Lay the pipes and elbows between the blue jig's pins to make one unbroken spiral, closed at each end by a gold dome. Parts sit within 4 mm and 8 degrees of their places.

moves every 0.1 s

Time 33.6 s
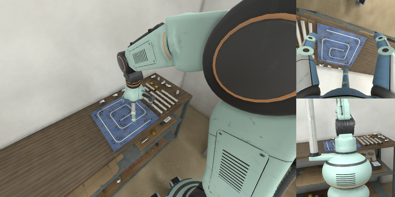C545 R484610346500600500411500455142t500418647i571541647m429541647e530512281

hold
B504498504
B515492515
B529485529
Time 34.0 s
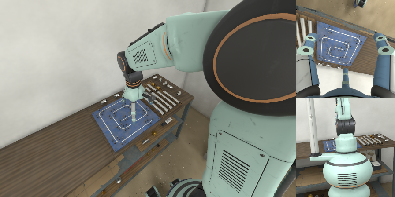C545 R484609346500600501411500455142t500418647i571541647m429541647e530512282

B541480540
B548477547
B549476549
B545478546
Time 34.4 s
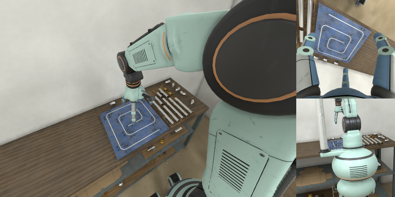C545 R484610346500600500411500455142t500418647i571541647m429541647e530512278

B538482538
B526488526
B511494512
hold
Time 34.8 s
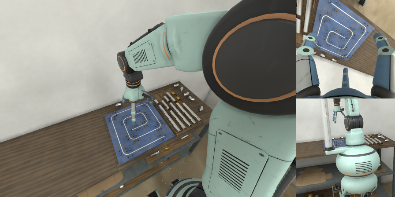C545 R484610346500600500411500455142t500418647i571541647m429541647e530512280

hold
hold
hold
hold
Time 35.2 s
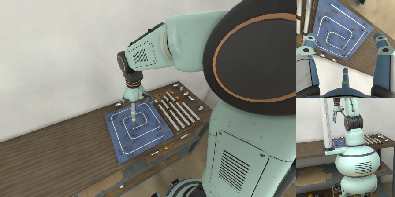C545 R484610346500600500411500455142t500418647i571541647m429541647e530512281

hold
hold
hold
hold
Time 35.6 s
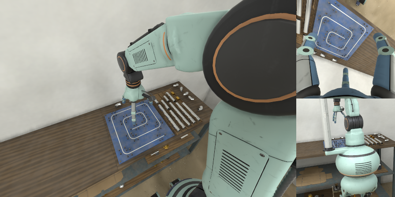C545 R484610346500600500411500455142t500418647i571541647m429541647e530512281

R507503505500505500500t500511500i491495500m509495500
R515507511500511500500t500512500i490494500m510494500
R523512518500518500500t500511500i490495500m510495500
R529515524500523500500t500507499i491495499m509495499
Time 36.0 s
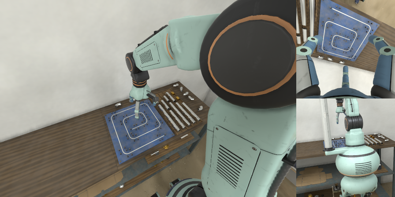C545 R492613352499600500403499474123t500431647i560535647m440535647e530512284

R535518528500527500500t500506500i491495500m509495500
R539519530500530500500t500505500i491494500m509494500
R540520531501531499500t500506500i490494500m510494500
R540520531501531499500t500507500i490494500m510494500
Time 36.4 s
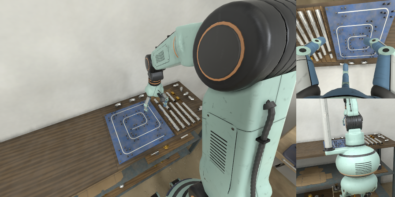C545 R508622365499600500402499518100t500438647i549528647m451528647e531515292

R539520531500531499500t500508500i490494500m510494500
R540520531500531500500t500508500i490494500m510494500
R539520530501530500500t500508500i490494500m510494500
R539520530501530499500t500508500i490494500m510494500
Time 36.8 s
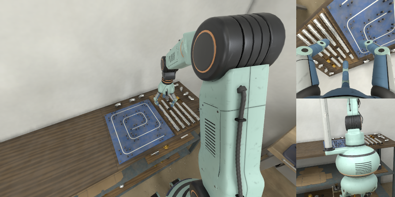C545 R526630378499600500421499561076t500448647i537521647m463521647e534521304

R540520531501531499500t500508500i490495500m510495500
R540520532501531499500t500511500i495497500m505497500
R539520531500531499500t500512500i496498500m504498500
R539520531500531500500t500512500
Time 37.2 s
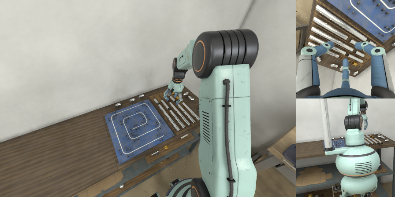C545 R543639392500600500458500591057t500460647i530517647m470517647e539529317

R540520531501531500500t500506499i489494497m511494497
R540520530501530499500t500504500i499500500m501500500
R538521530501530499500
R539522531501531499500
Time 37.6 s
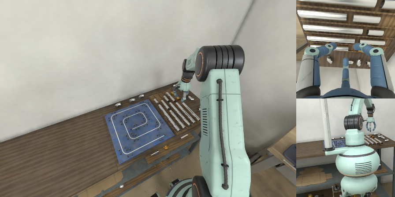C545 R561648406500600500504500600049t500466647i527516647m473516647e548542330

R539523530501530500500
R539525531501530500500i501500500m499500500
R539527531501531499500
R538528530501530499500
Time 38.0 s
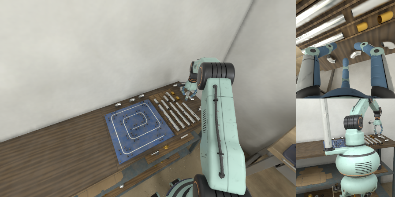C545 R578659419500600500548500587051t500466647i529517647m471517647e558560341

R534526527501527500500
R530523524501524500500
R522517518501517500500
R514511511501511499500
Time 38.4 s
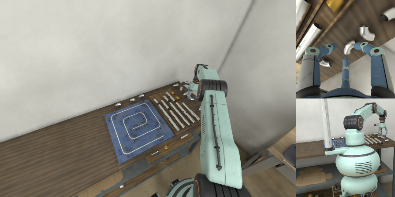C545 R590668428500600500573500568051t500466647i529517647m471517647e566583347

R506505506
R501501502500501500500
hold
hold
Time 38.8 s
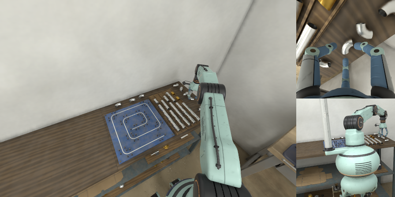C545 R591669429500600500575500566051t500466647i529517647m471517647e567588347

hold
R500502501
R500505501
R500506501
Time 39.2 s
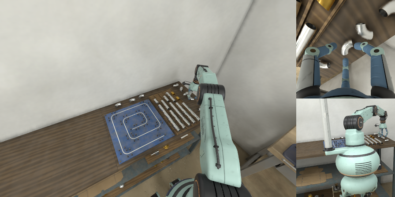C545 R591670429500600500575500566051t500466647i529517647m471517647e567590348

R499506501
R499506500
R500505500
R500505501
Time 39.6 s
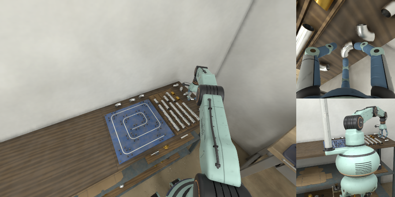C545 R591672430500600500575500566051t500466647i529517647m471517647e567592348

R500506501
R500506500
R500506500
R500506500
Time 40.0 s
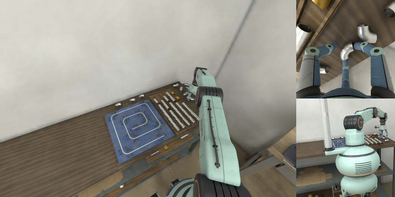C545 R591675430500600500575500566051t500466647i529517647m471517647e568594348

R500505500
R500504500
R500503500
R500502500
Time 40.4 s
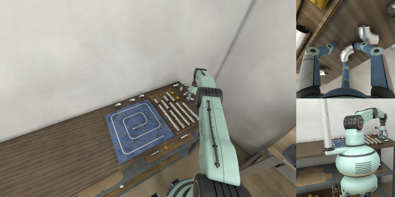C545 R591677430500600500575500566051t500466647i529517647m471517647e568595348

R500502500
hold
R500500500
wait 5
R499499499501500500500
R499498499t500507500i495497500m505497500
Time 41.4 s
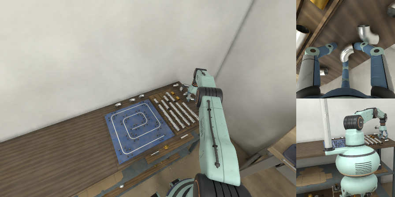C545 R591677430500600501575499566051t500466647i529516647m471516647e567594348

Rt500513500i490494500m511494500
Rt500513500i489494500
Rt500513500i489494500m511494500
R500500499t500502499i498499499m502499499
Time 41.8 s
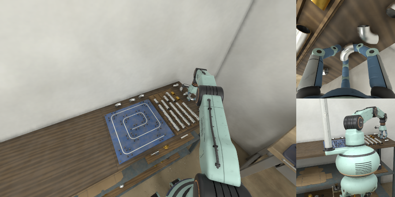C545 R591676430500600501575499566028t500480647i520511647m480511647e567593348

Rt500503498i494497497m506497497
Rt500506496i490494494m510495494
Rt500506497
hold
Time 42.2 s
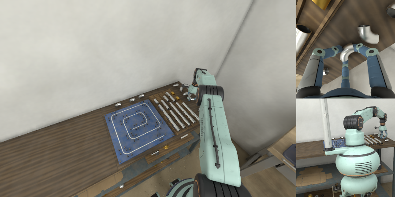C545 R591676429500600501575499566025t500482645i520510646m481510646e567592348

hold
R500495500m510495496
R500489500
R498482499i489495495
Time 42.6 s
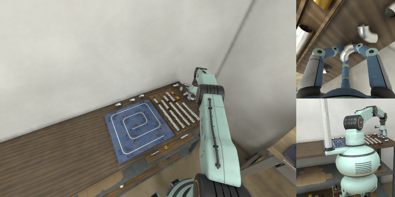C545 R591674429500600501575499566025t500482645i520510646m481510646e567590348

R494477496500499499500t500506498
R487475490500498499500m510494495
R479476484500497500500
R470483477500496500500
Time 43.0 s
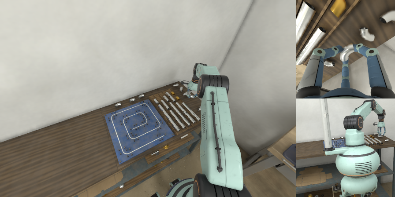C545 R585664425501600502573498568025t500482646i519511646m481510646e563574345

R464490472501495500500
R460496469501495500500
R458499467500494500500
R457501467499494500500
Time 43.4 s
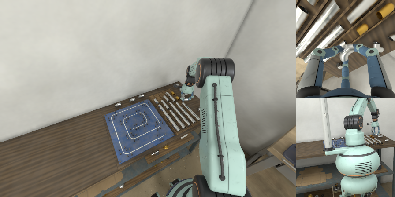C545 R568662412501600504568497574025t500482646i519511646m481510646e553554338

R457501467500494500500
R457500467500494500500
R458500467500495500500
R457500467500495500500
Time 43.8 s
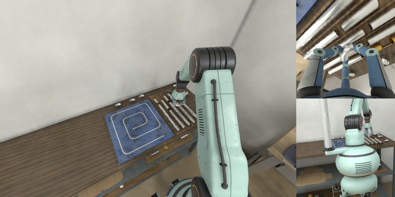C545 R549662398501600505561496579025t500482646i519511646m481510646e543542330

R458500468500494500500
R458500468500494500500
R458500468500494500500
R458500468500494500500
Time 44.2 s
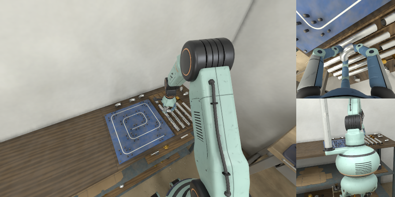C545 R531662384502600506554494584025t500482646i519511646m481510646e533535323

R457500467500494500500
R457501468500495500500
R458501468500495500500
R458501468500494500500
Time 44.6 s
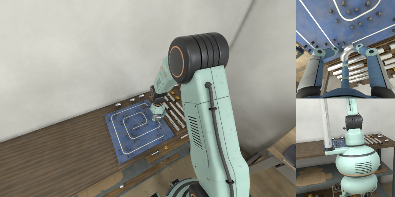C545 R512663369502600506546493588025t500482646i519511646m481510646e524531316

R458502468500494500500
R458503467500494500500
R457504467500494500500
R458505468500494500500
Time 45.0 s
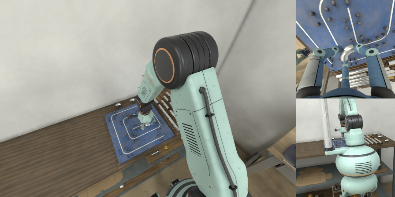C545 R493664355502600507538492592025t500482646i519511646m481510646e515529309

R458507468500494500500
R462507471500495500500
R468505475500496500500
R476504481500497501500
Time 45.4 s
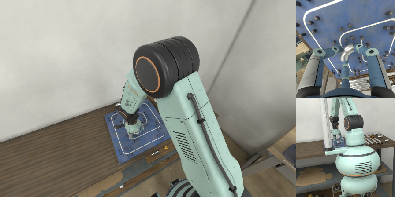C545 R476667342503600508531491595025t500482646i519511646m481510646e506530305

R485503488500498501500
R493502494
hold
hold
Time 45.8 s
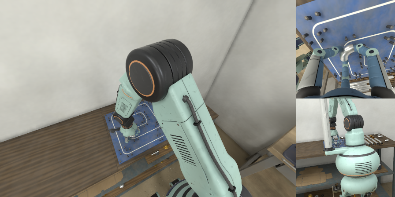C545 R472667339502600508529492595025t500482646i519511646m481510646e504531304

hold
R500502501
R501506501499499500500
R501510501
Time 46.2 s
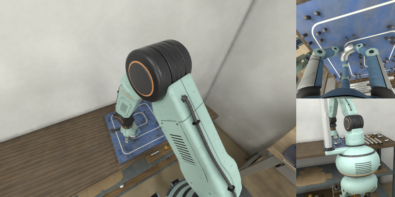C545 R472669339502600508528492596025t500482646i519511646m481510646e503532305

R500511501
R500510500
R500508500
R500506500
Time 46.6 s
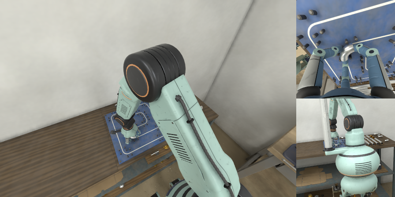C545 R472673340502600507528492596025t500482646i519511646m481510646e501534307

R500505500
Rt500501499i494497497m506497497
Rt500493500i502502499m498502499
Rt500487501i508505500m492506500
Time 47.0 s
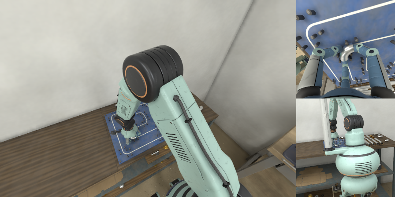C545 R472674340502600507528492596026t500480645i519511646m481510646e501535307

Rt500487501i509506501m491506501
Ri508505501m492505501
Ri504502500
Ri501500500m499501500
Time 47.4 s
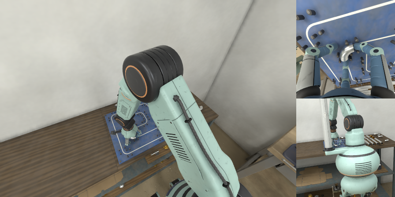C545 R472674340501600507528492596049t500468646i528516646m472516647e501535307

hold
hold
R500495500
R501489500
R501483502500499500500
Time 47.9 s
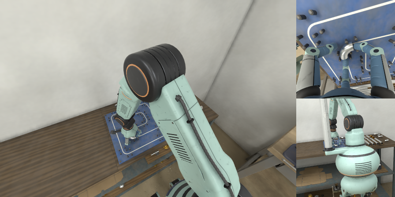C545 R473672340501600507528492596049t500467646i528516647m472516647e502534306

R501480507500498500500t500504500i496498500m504498500
R501479516501497500500t500503499i496498499m504497499
R502481526501494500500t500504500i497499500m503498500
R504488536501492500500t500502500i496498499m503498499
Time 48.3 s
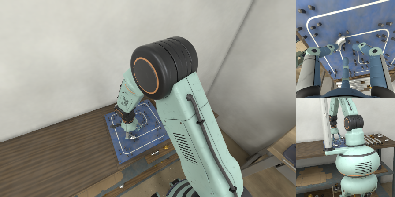C545 R473663346501600508523492597042t500471646i525514646m475514646e506530305

R505495544502490500500i500500501m500500501
R506500548502489500500t500502499i496498499m504498499
R506500552503488500500t500500501i501501500m499500500
R506500551503488500500i501500500
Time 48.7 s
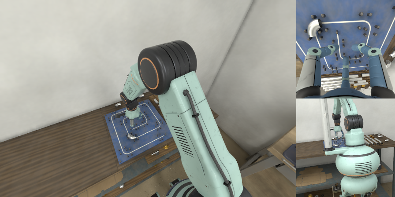C545 R476662367499599511506489599037t500472646i522513646m477513646e509535313

R506499552503487500500t500499501m498501501
R506499552503488500500
R506500552503488500500
R506500551503488500500
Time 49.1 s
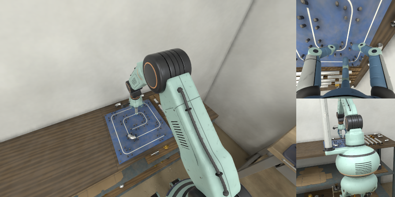C545 R478661390497599514488486598040t500472647i524514646m475514647e510543323

R506500552504488499500
R505501552504488499500
R505502552503488499500
R506506552503488500500
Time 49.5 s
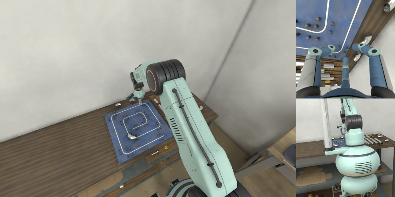C545 R481662413495598517470482594040t500472647i524514646m475514647e512556333

R506509551504488500500
R505511547504489499500
R504511540503491499500
R503509530503493500500
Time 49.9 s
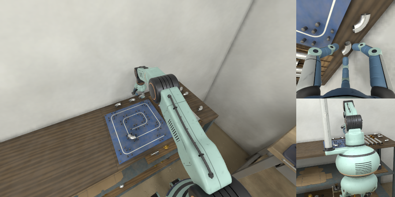C545 R483666433494598520455480587040t500472647i524514646m475514647e514578342

R502505520503496500500
R501502509502498500500
R500501503
hold
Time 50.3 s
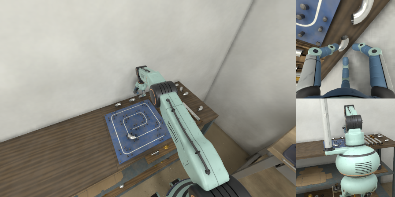C545 R484667438493597522451478584040t500471647i524514646m475514647e515586345

hold
R500505500502497500500
R499509499503495500500
R499511499503495500500
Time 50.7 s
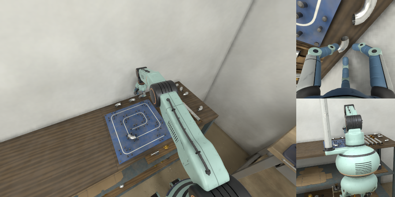C545 R484669438492597524448476582040t500471647i524514646m475514647e514584344

R500511500
R500509500
R500507500
R500503499500499499500
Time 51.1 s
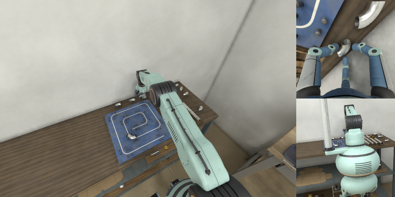C545 R483673438491597525446475580040t500471647i524514646m475514647e514585344

R501501498499499499500
R502500496497500499500
R504500494496500499500
R505499492495500498500
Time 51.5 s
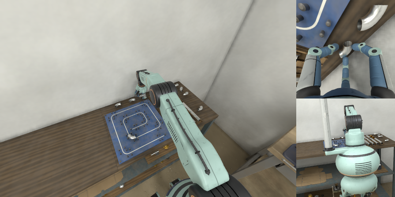C545 R484674436493597521445478581040t500471647i524514646m475514647e515586344

R505499491494500498500
R505500491494500498500
R505500491495500498500
R503500493496500498500
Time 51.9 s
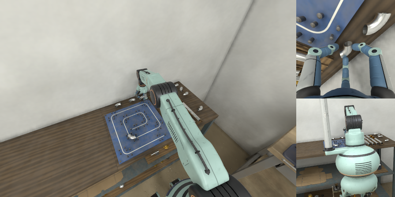C545 R487673432496599513444486582040t500471647i524514646m475514647e515586345

R502500496497500499500
R501500498
R500498500
R499494501
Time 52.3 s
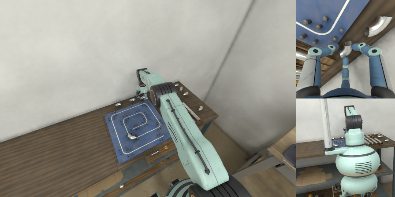C545 R487673431496599511444489582040t500472647i524514646m475514647e515587345

R499490502
R499487501
R500487500
R500492500
